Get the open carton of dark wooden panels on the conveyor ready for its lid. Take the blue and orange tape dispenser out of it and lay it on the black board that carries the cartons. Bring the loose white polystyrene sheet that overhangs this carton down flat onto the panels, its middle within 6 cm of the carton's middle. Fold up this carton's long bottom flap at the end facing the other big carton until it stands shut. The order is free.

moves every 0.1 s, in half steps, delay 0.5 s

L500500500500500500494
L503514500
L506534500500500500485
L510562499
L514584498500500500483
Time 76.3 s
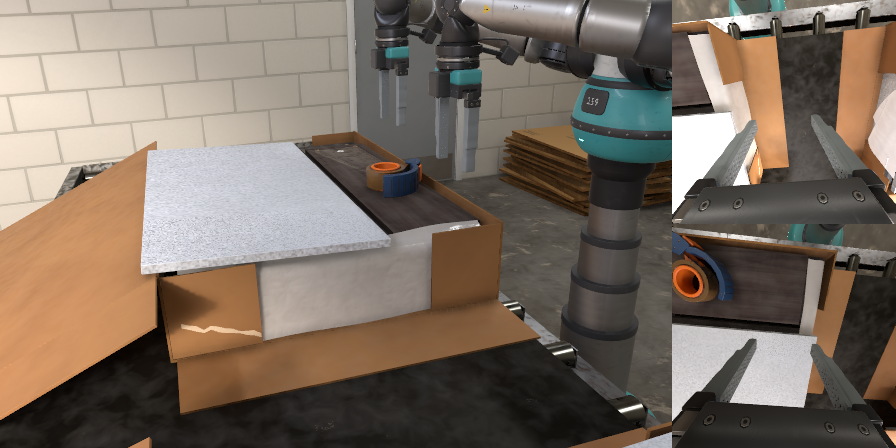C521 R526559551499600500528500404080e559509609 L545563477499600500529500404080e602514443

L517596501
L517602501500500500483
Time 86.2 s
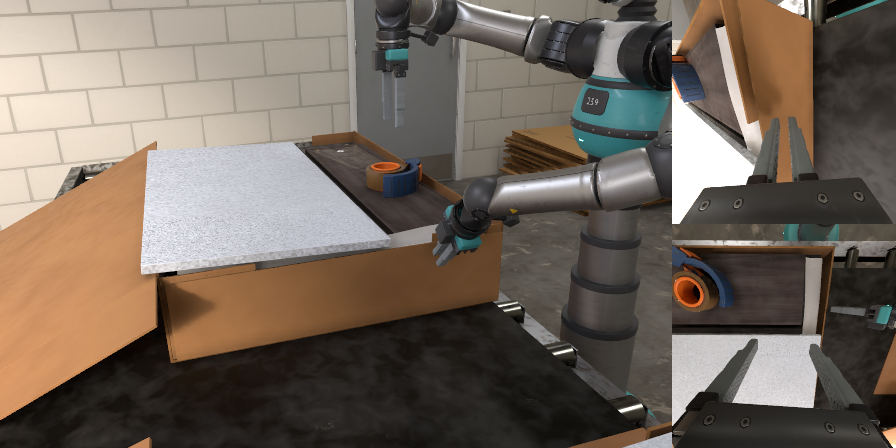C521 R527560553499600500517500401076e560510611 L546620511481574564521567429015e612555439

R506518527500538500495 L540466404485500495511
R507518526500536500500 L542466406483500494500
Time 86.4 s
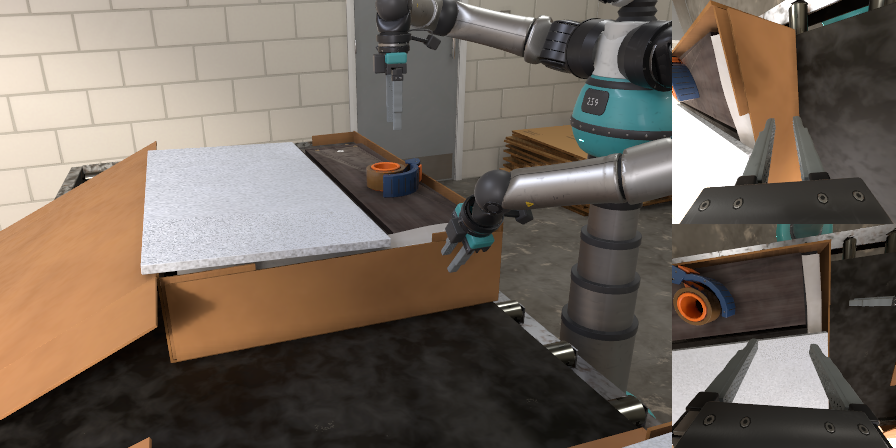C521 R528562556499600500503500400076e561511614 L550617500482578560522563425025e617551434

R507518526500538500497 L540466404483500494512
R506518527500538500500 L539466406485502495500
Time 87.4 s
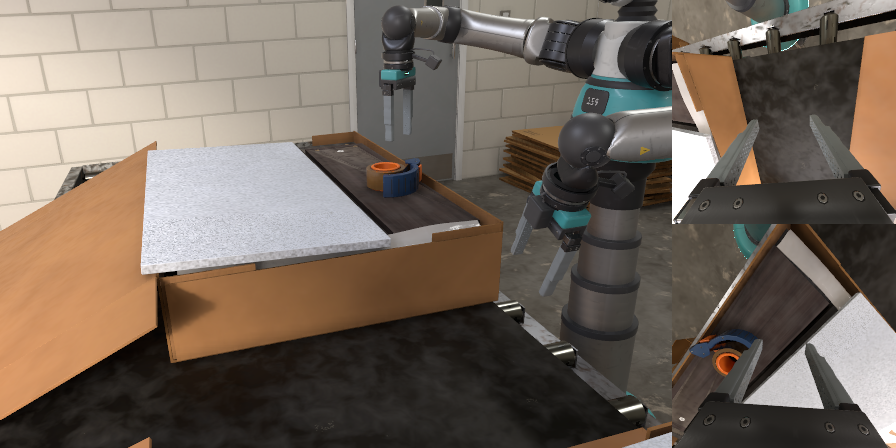C521 R531572571500600500437500422063e567517627 L571598449489593535526537411075e644534423

R507518526500538500500
R506518527500536500500
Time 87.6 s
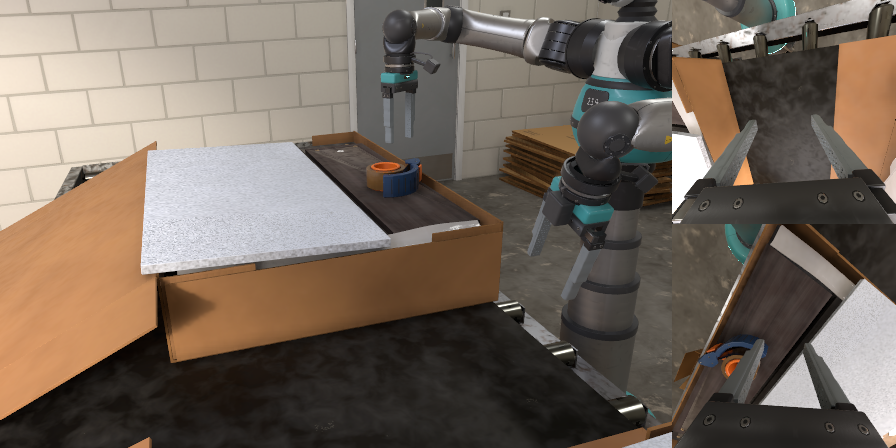C521 R532574574500600500427500432058e569517629 L574595441490595531527532409080e647533423

R507518529500536500495
R509518527500538500500
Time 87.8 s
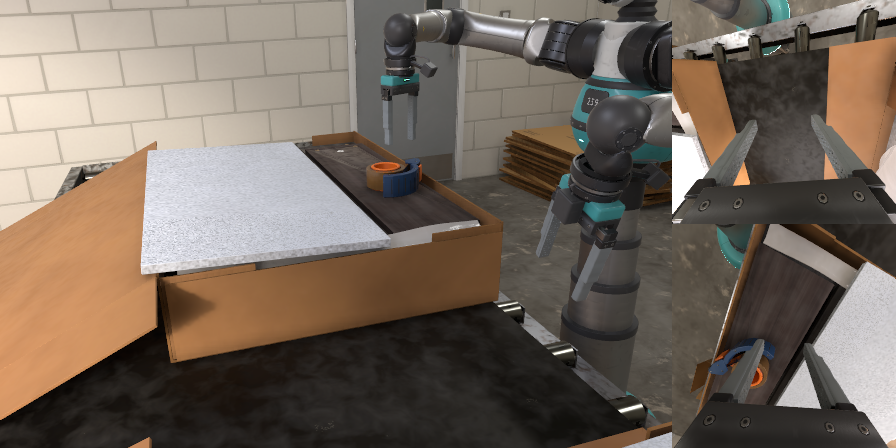C521 R533576577500600500418500443058e571518632 L576594437491595529527530409080e648532423

R507518526500538500497
R506516527500536500500
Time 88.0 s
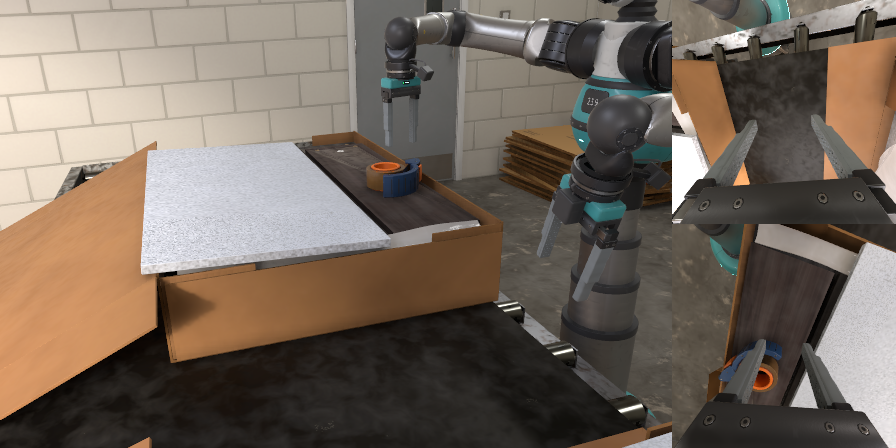C521 R534577579500600500411500455053e573519634 L576594437491595529527530409080e648532423

R506518527500536500500
R506518527500538500500
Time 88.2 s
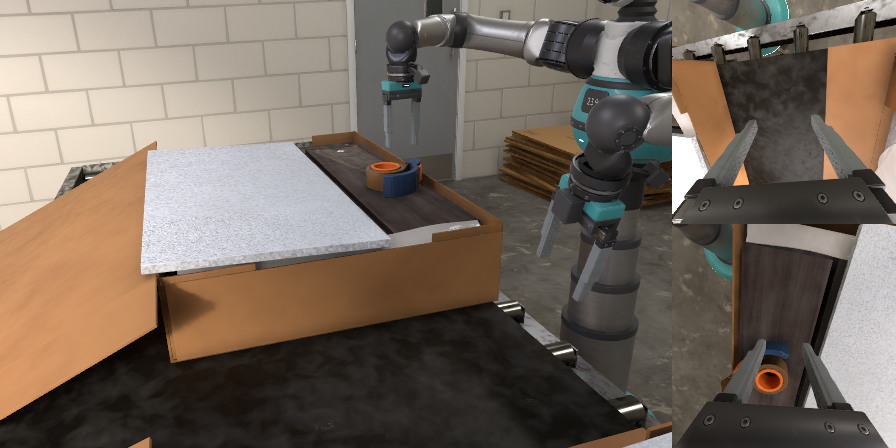C521 R534579582500600500405500468053e575520636 L576594437491595528527530409080e648532423

R507518526500538500495
R507518526500538500500
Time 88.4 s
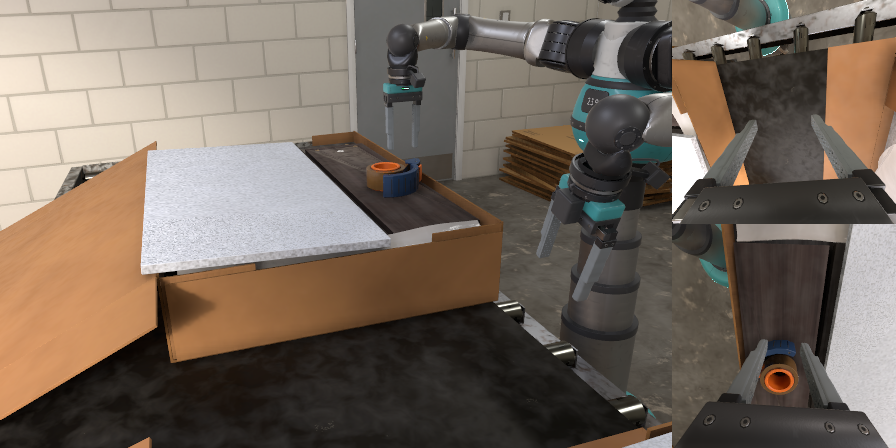C521 R535581585500600500402500482048e577522638 L576594437491595528527530409080e648532423

R507518529501538499500
R506518527501538499500
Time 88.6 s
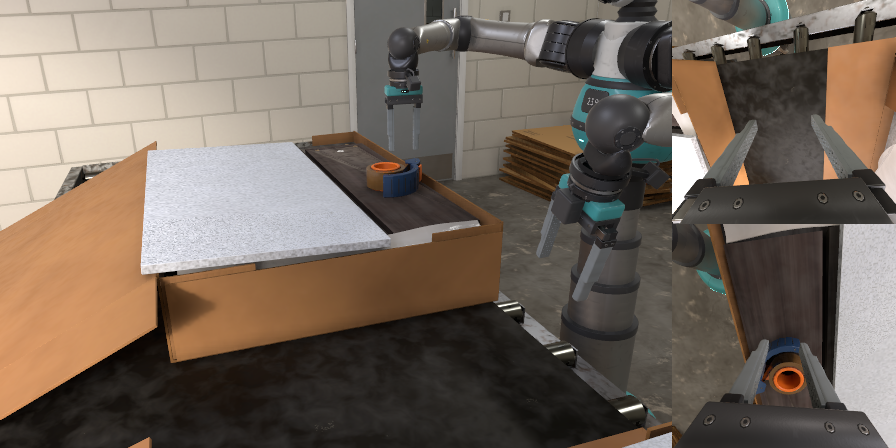C521 R536584589500600500400500499045e580523640 L576594437491595528527530409080e648532423

R506518527500538500495
R507516526500536500500
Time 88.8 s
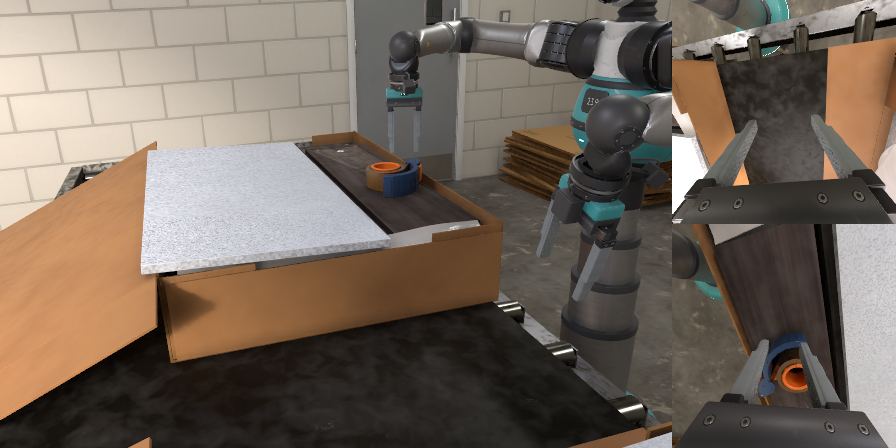C521 R536585591500600500400500510045e581524641 L576594437491595528527530409080e648532423

R507516526500536500500
R505514520500528500500
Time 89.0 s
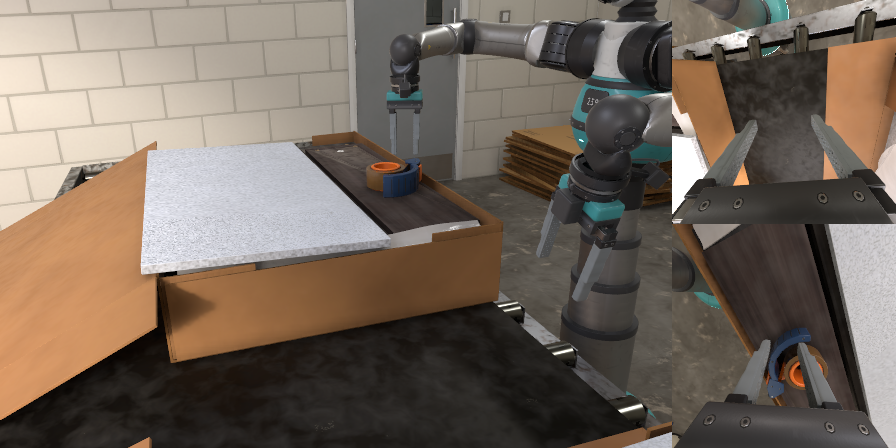C521 R537587594500600500403500524040e583525643 L576594437491595528527530409080e648532423

R502510514500520500500
R502504509
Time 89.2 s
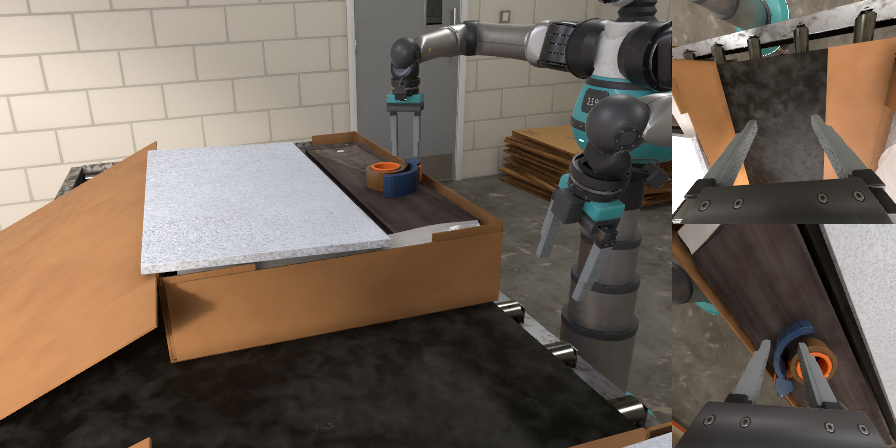C521 R538590597500600500409500540036e586527645 L576594437491595528527530409080e648532423

hold
R500500500501500501500
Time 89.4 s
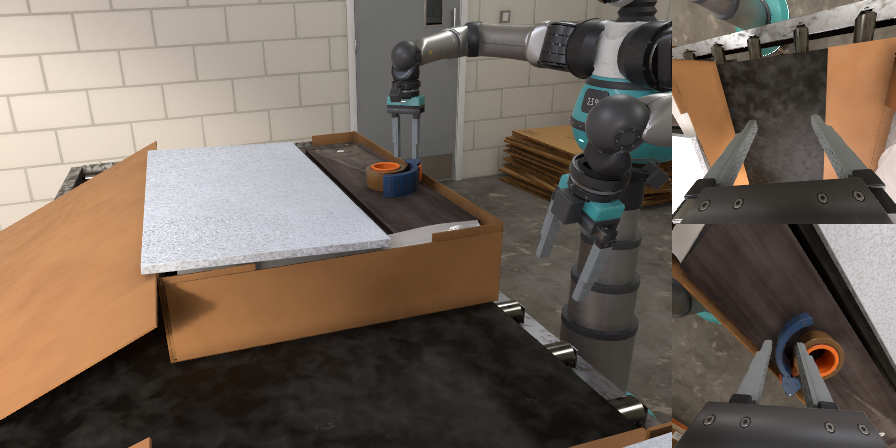C521 R539591600500600500413500550035e587527645 L576594437491595528527530409080e648532423

hold
R499500499500500500500
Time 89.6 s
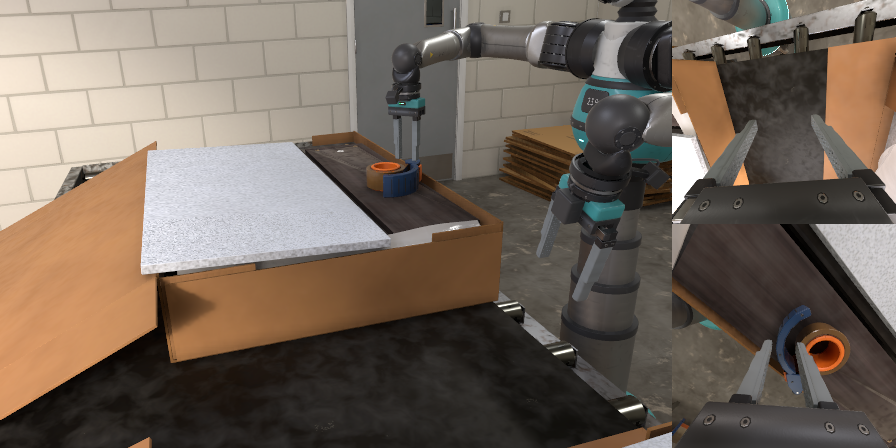C521 R539593602500600500419500559035e589528646 L576594437491595528527530409080e648532423

hold
R501502499
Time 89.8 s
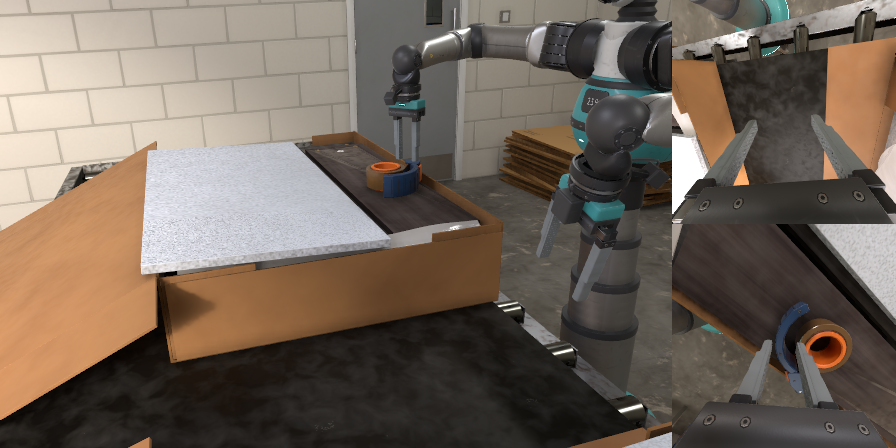C521 R539593603500600500422500563035e590528647 L576594437491595528527530409080e648532423

R507516496500502500500
R512532495
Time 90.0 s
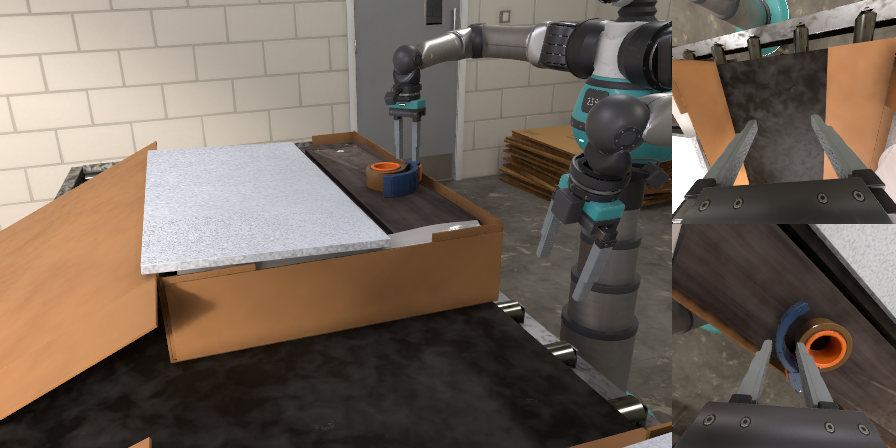C521 R540593603500600500422500563035e590528647 L576594437491595528527530409080e648532423

R512540495
R509542498500502500500
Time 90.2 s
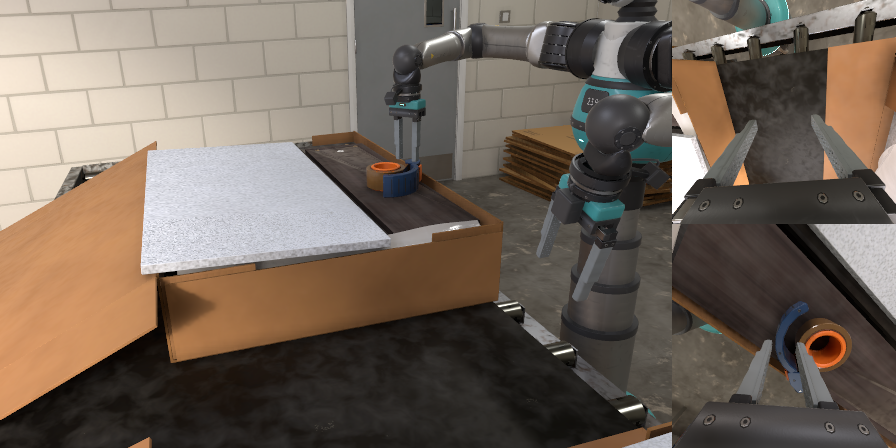C521 R539593603500600500422500563035e590528647 L576594437491595528527530409080e648532423

R504540499
R500540500
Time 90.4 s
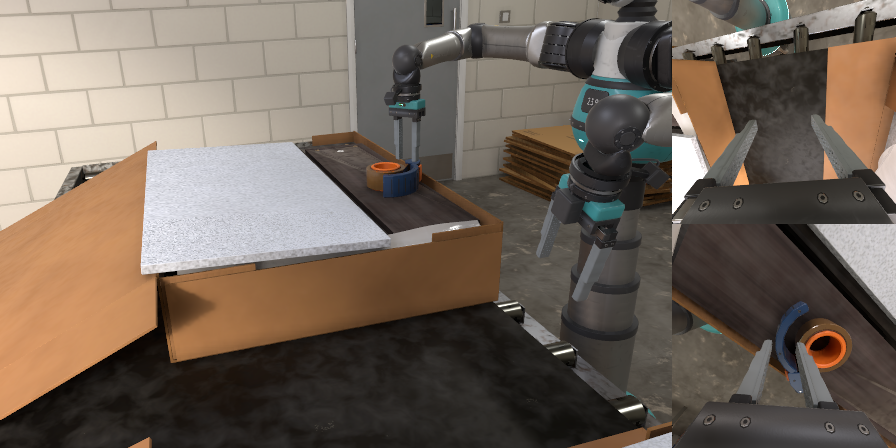C521 R539593603500600500422500563035e590528647 L576594437491595528527530409080e648532423

R499536501
R500532500
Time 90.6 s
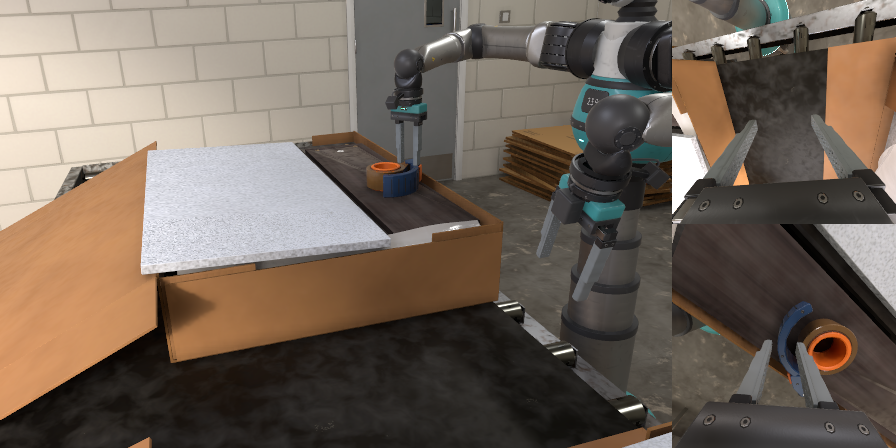C521 R541597602500600500423500564035e590529647 L576594437491595528527530409080e648532423

R500520500e493498498
R500506500e497496500
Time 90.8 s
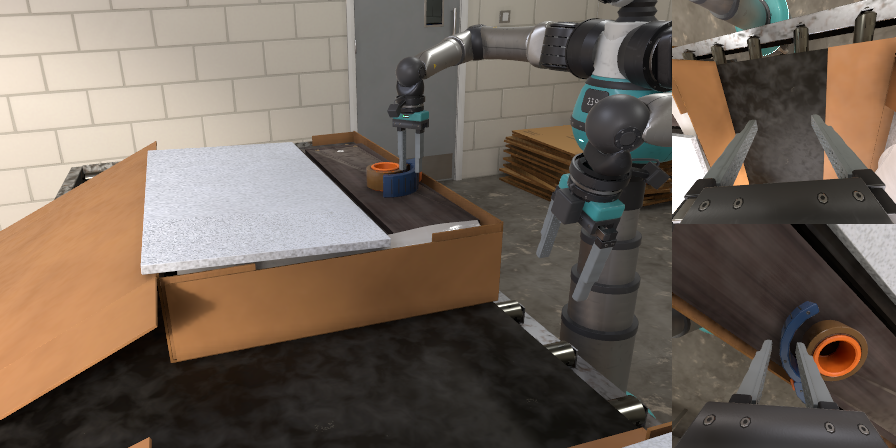C521 R542601602500600500423500564035e590529647 L576594437491595528527530409080e648532423

Re500498500
R503500500500500500465
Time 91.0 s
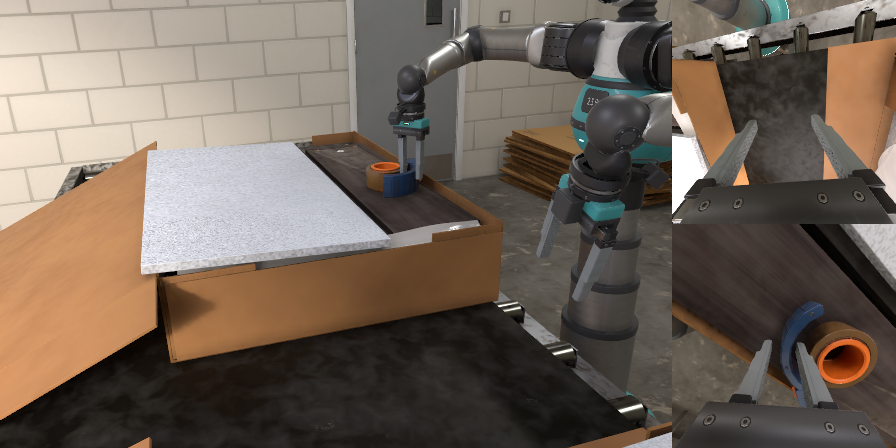C521 R542605602500600500423500564035e589530646 L576594437491595528527530409080e648532423

hold
R500500500
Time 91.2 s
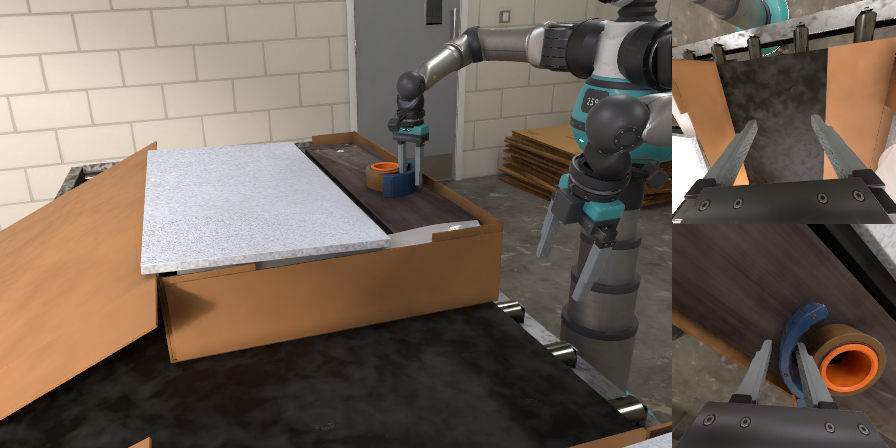C521 R542609602500600500423500564035e588530646 L576594437491595528527530409080e648532423

hold
hold
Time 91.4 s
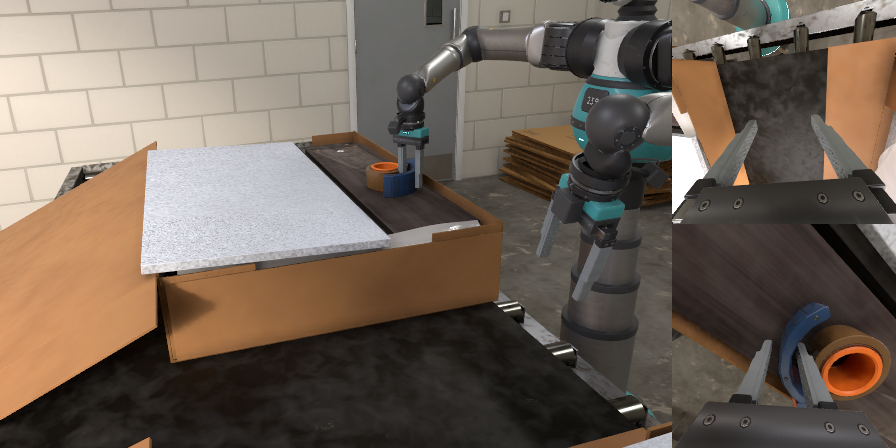C521 R541610602500600500423500564035e588530646 L576594437491595528527530409080e648532423

hold
hold
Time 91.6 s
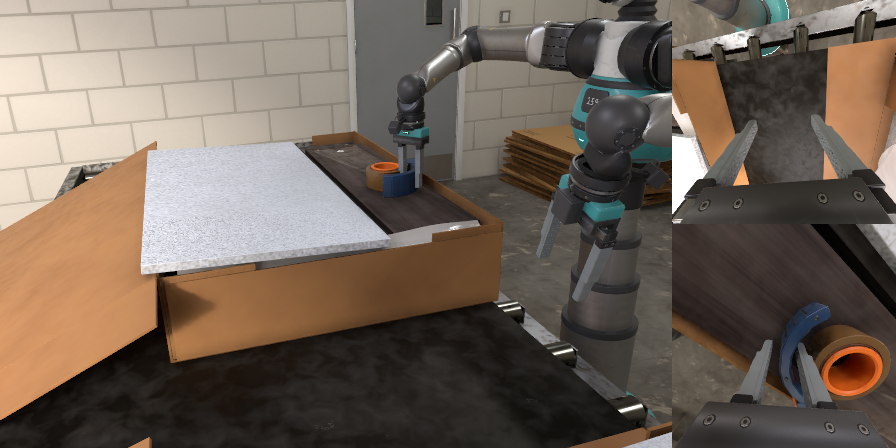C521 R542610602500600500423500564025e588530646 L576594437491595528527530409080e648532423

hold
R500474500
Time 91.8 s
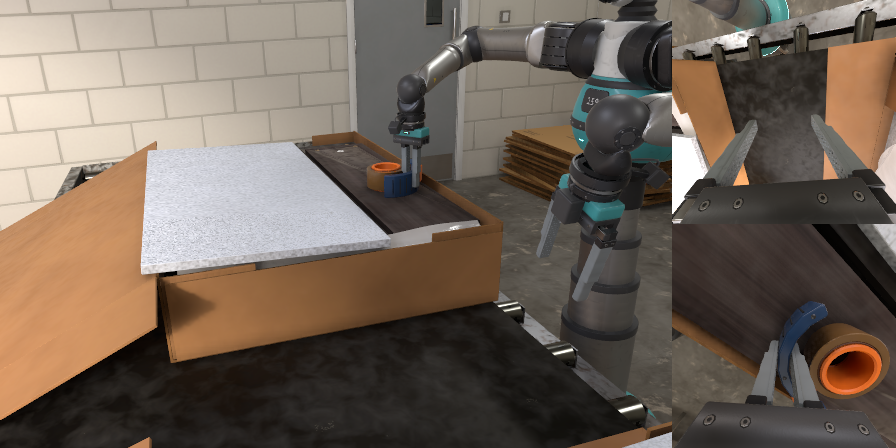C521 R542610602500600500423500564015e588530646 L576594437491595528527530409080e648532423

R500450497500498500500
R508434488500484500500
R517430474500470500500
R519444453500464500500
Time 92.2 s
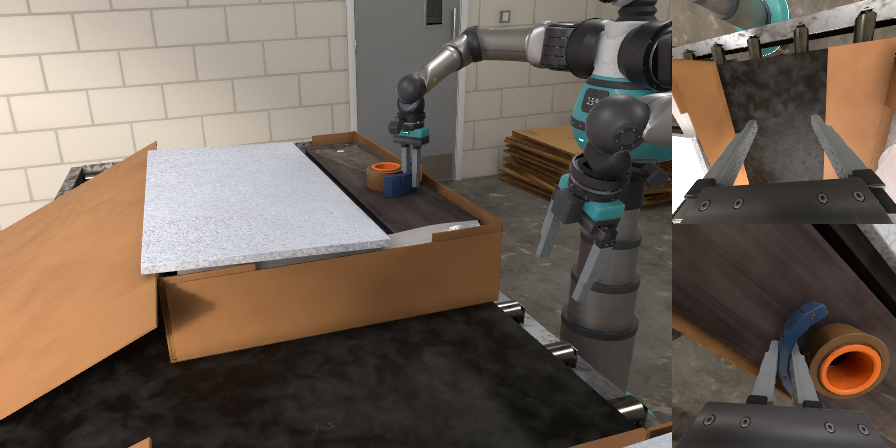C521 R542610602500600500423500564015e588530646 L576594437491595528527530409080e648532423

R520464430500462500500
R520482415500462500500e448480466
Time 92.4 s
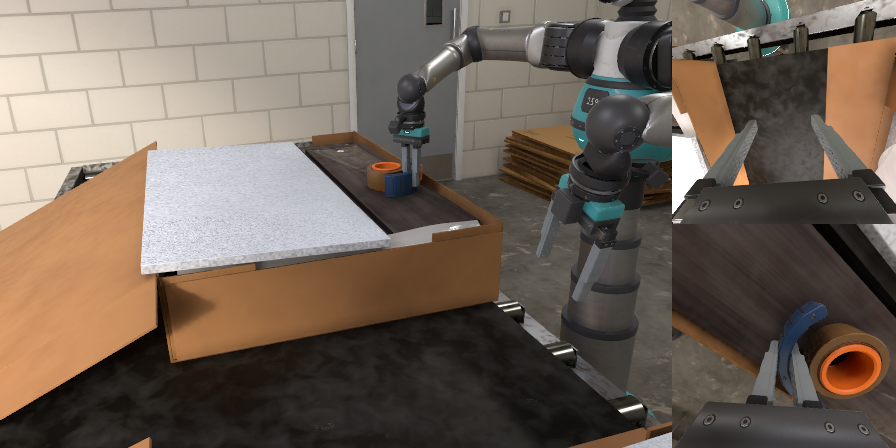C521 R542608602500600500423500564015e589530646 L576594437491595528527530409080e648532423

R520492406500462500500e438478456
R519498405500462500500e435482449
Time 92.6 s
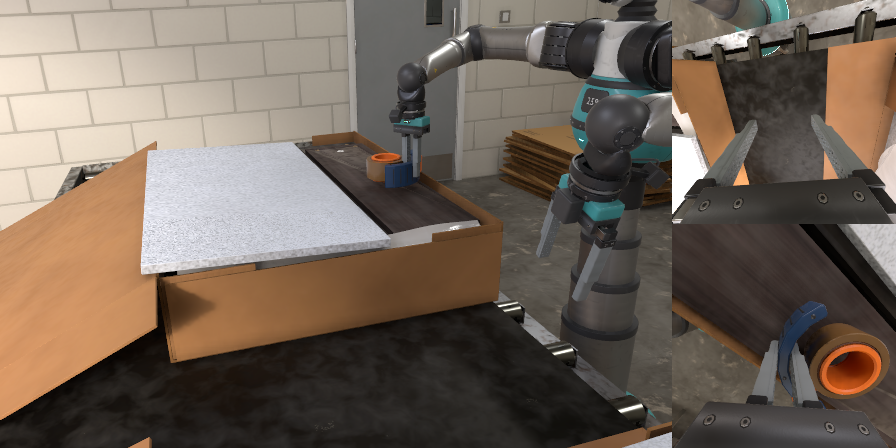C521 R542601601500600500420500561015e590529647 L576594437491595528527530409080e648532423

R517500406500462500500e434486439
R517498406500462500500e435486432
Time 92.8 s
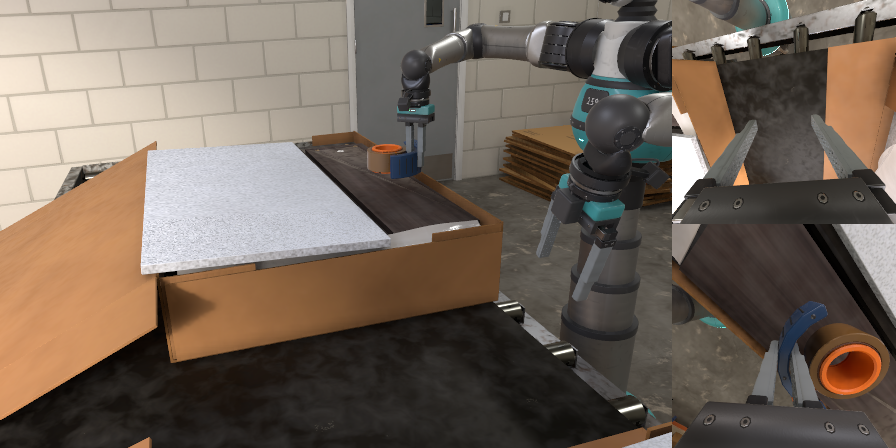C521 R545595596500600499413500549015e589528646 L576594437491595528527530409080e648532423

R517498406499462501500e441482429
R517498406499462501500
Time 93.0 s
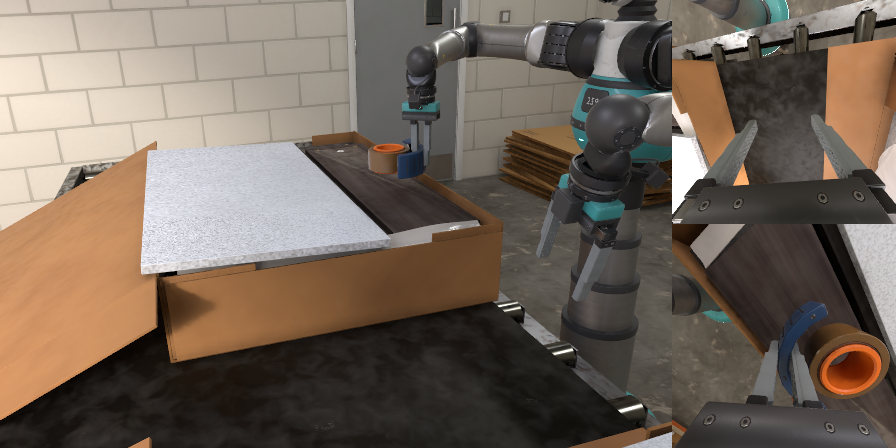C521 R547593587500600500407500537015e584526643 L576594437491595528527530409080e648532423

R517498409499462501500
R517500409500462500500
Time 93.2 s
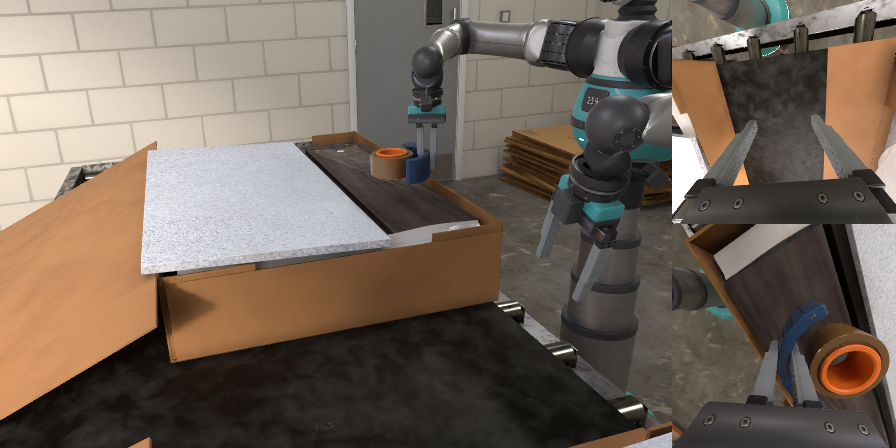C521 R549593577500600500403500523015e576524637 L576594437492596528527530408080e648532423

R517498409500464500500
R519498407499464501500
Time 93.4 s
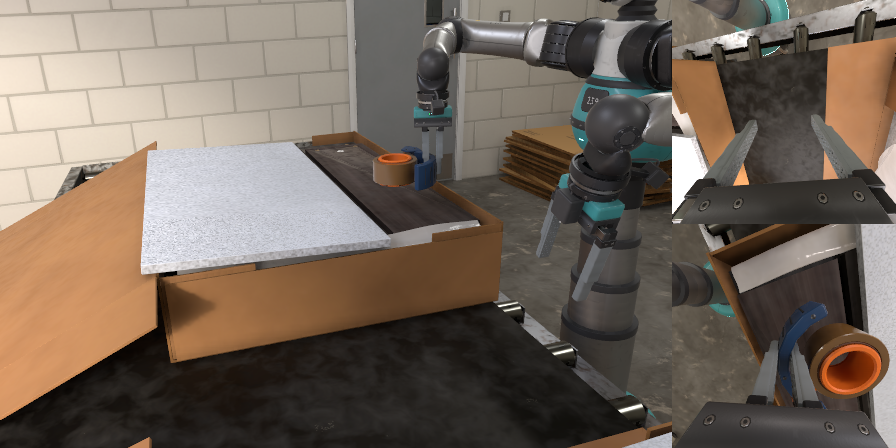C521 R550593567501600500400501509015e569522630 L576594437491596528527530408080e648532423

R517498406499462501500
R516498407499462501500e482494403
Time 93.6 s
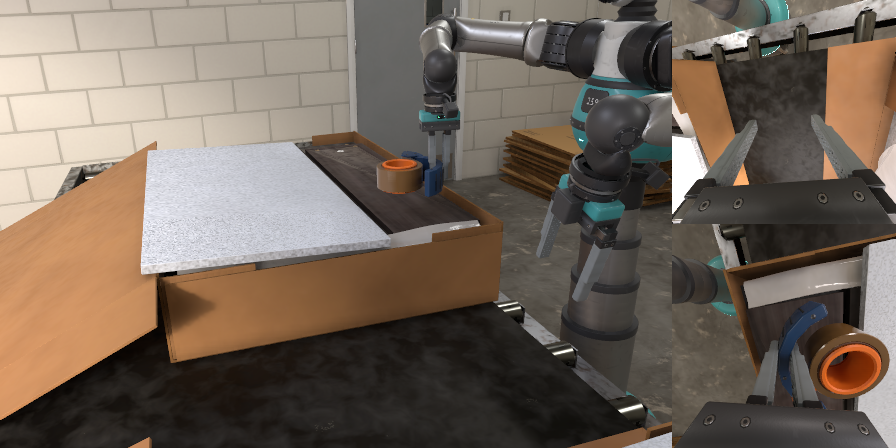C521 R552593557500600500400500494015e563521622 L576594437491596528527530408080e648532423

R516498407499462501500
R517500409499462501500
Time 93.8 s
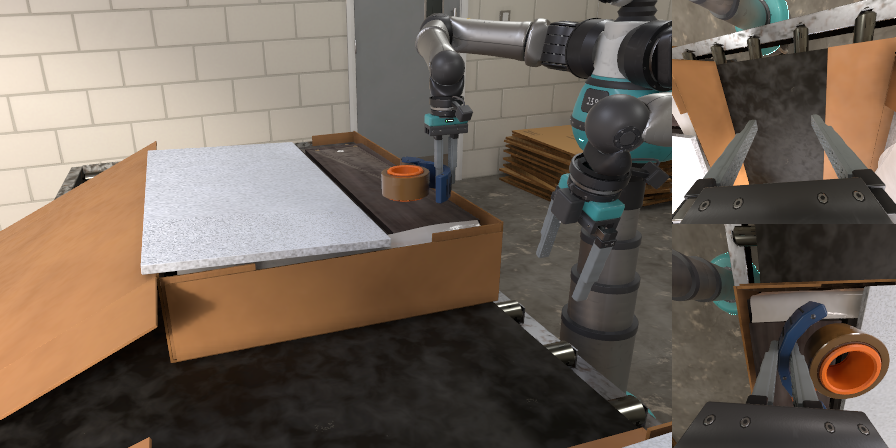C521 R554593544501600500403501477015e556520608 L576594437491596528527530408080e648532423

R516506413499462501500
R514516423499462501500
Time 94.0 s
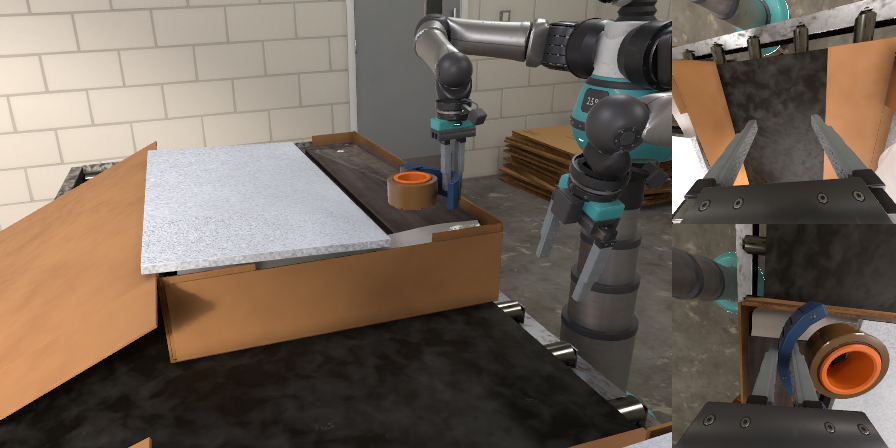C521 R556593537501600500406501467015e554520603 L576594437491596528527530408080e648532423

R512530435499466501500
R511556447497478503500
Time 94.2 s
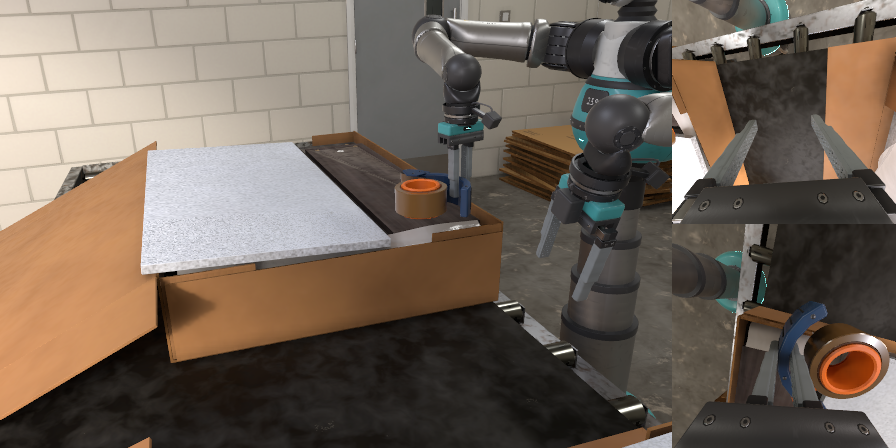C521 R558593524501600500413501450015e552520587 L576594437491596528527530408080e648532423

R508584458499490501500
R505602476
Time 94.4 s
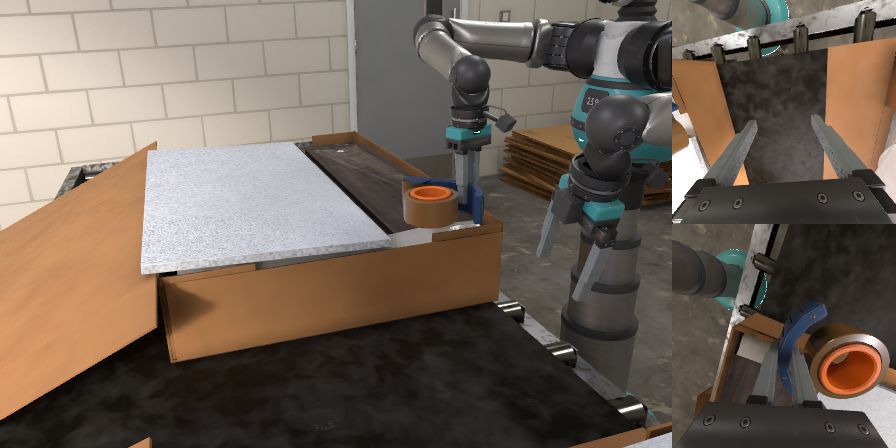C521 R559593517501600500419501441015e551521582 L576594437491596528527530408080e648532423

R500608492
R500610500497500503500
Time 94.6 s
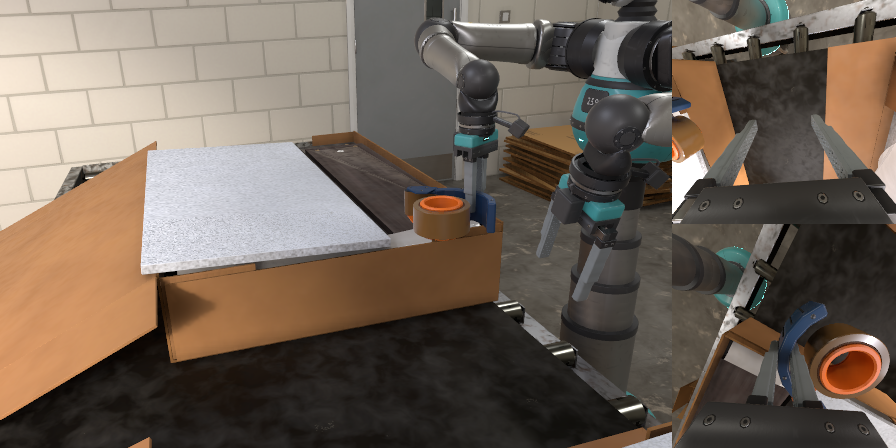C521 R561595507501600501431501428015e552524570 L576594437491596528527530408080e648532423

R501612501
R500610500
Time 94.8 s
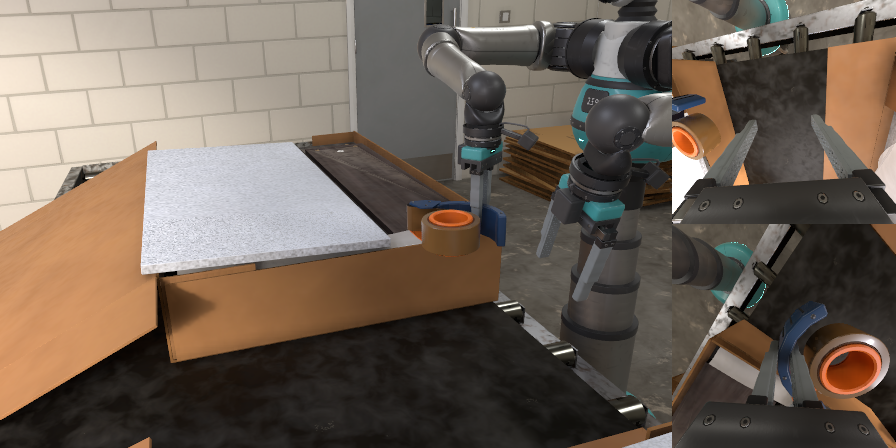C521 R562600502501600500435501424015e552526567 L576594437491596528527530408080e648532423

R499606501
R499584501
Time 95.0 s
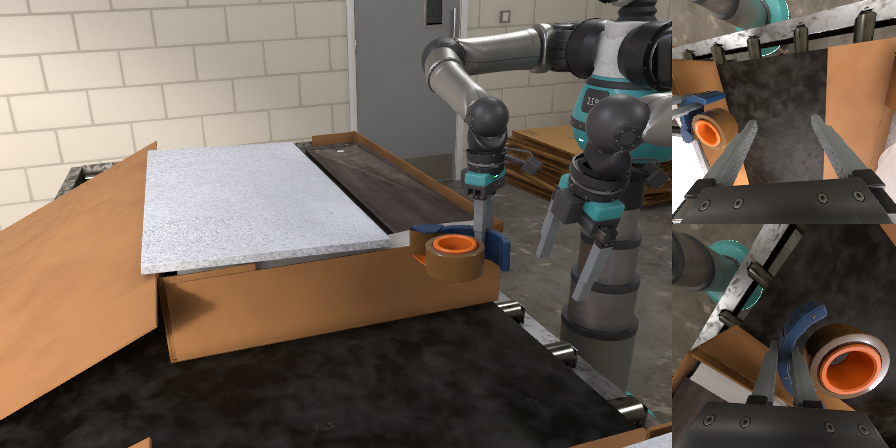C521 R563611499501600501436502423015e554533563 L576594437491595528527530409080e648532423

R501556501
R500528500
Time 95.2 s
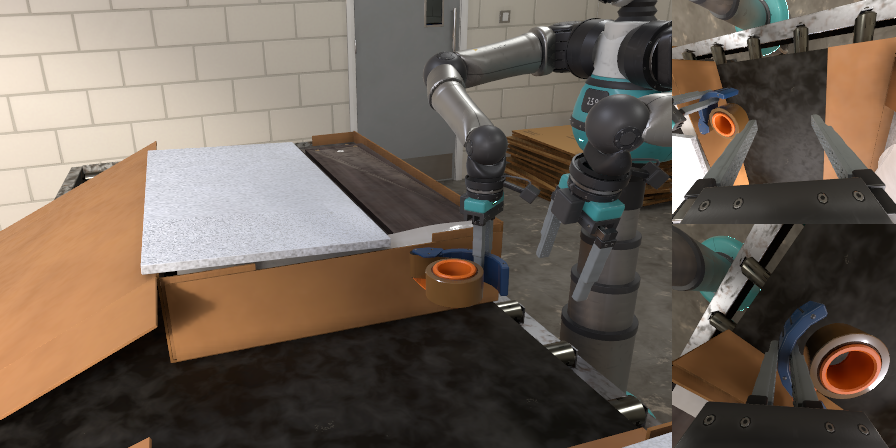C521 R563623499501600500436501423015e555540561 L576594437491595528527530408080e648532423

hold
hold
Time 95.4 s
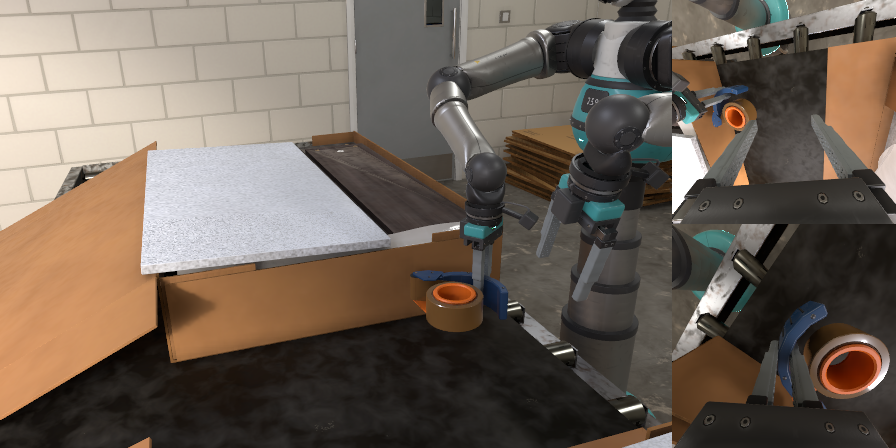C521 R563635499501600500436501423015e557547559 L576594437491595528527530409080e648532423

hold
R500502500
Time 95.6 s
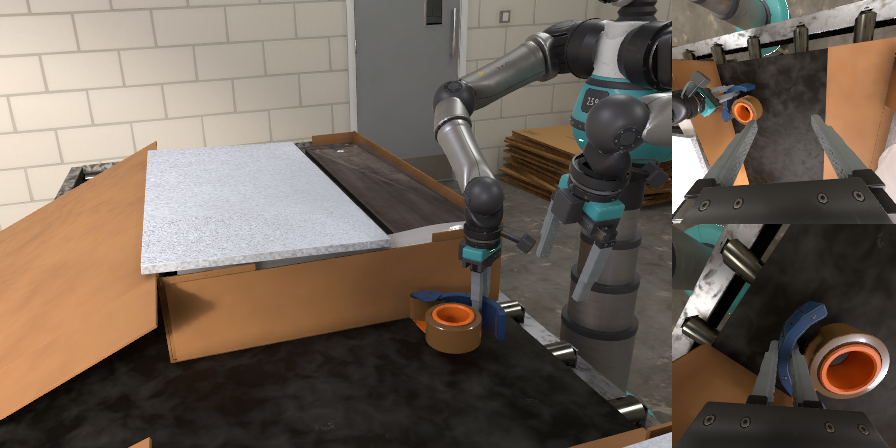C521 R563645499501600500436501423015e559553558 L576594437491595528527530409080e648532423

R500506500
R500510500
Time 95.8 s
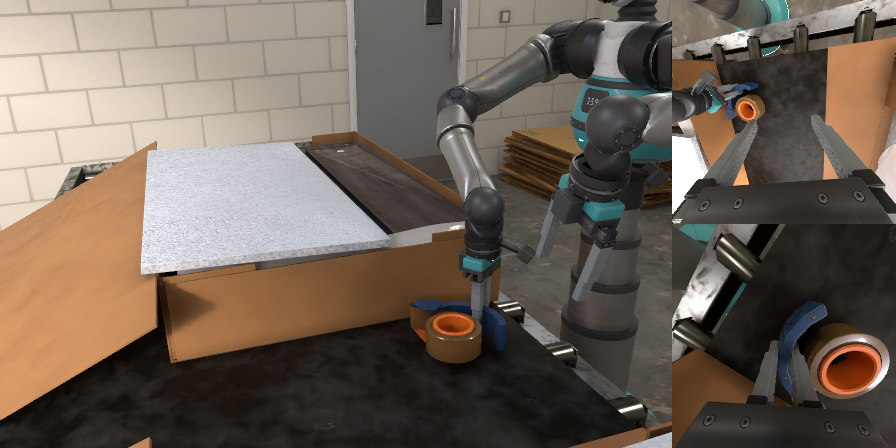C521 R563649499501600500436501423015e561556557 L576594437491595528527530409080e648532423

R499510499500500503500
R500508500
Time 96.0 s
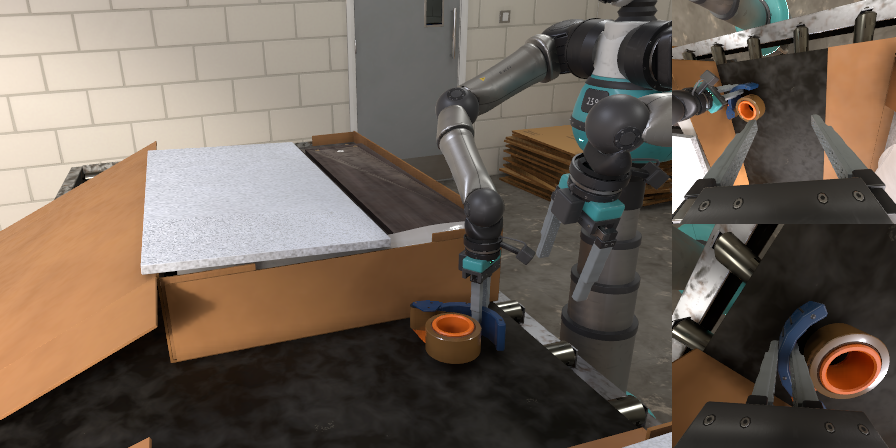C521 R563649499501600500436500423015e561556557 L576594437491595528527530409080e648532423

R501508499
R500498500
